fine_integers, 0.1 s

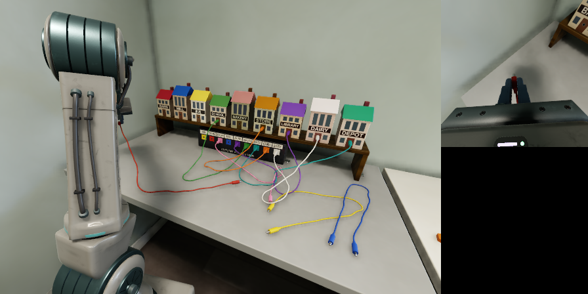R 556 319 177, 53 41 -74, 61 -79 0, 10. Base. Camera -112 -253 430, 88 19 -43, 21 -98 1
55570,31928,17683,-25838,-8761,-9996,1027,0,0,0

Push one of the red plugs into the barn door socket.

60622,30555,17591,-26914,-6591,-10593,19,4,0,3
